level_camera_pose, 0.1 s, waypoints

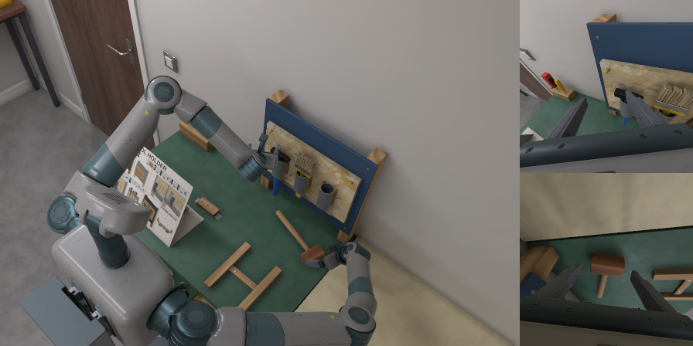R 324 1528 837, -30 84 45, -83 0 -55, 110. L 78 1186 1070, 15 57 80, 98 0 -19, 86. Base. Camera 2423, 4 78 63, 100 -6 0
R581882459470584545417500445110 L519797518515557580598500481086 B500500500

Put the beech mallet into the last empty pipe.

R577891464470584545417500444110 L520797518515558580598500482086 B500499501
